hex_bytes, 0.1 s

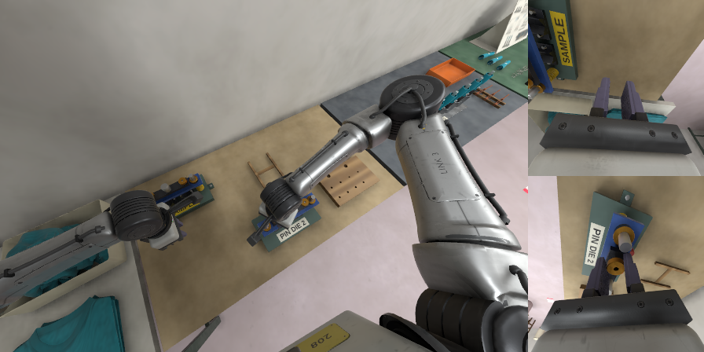R 38 557 139, -1 100 0, -87 0 49, 25. L -245 510 90, 0 100 0, 51 0 -86, 21. Base. Head -24 62. Camera 705, 0 89 46, 100 0 0

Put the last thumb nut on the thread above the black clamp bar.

80080081B7FF80082BFEB800800800800800800C57800800800800800
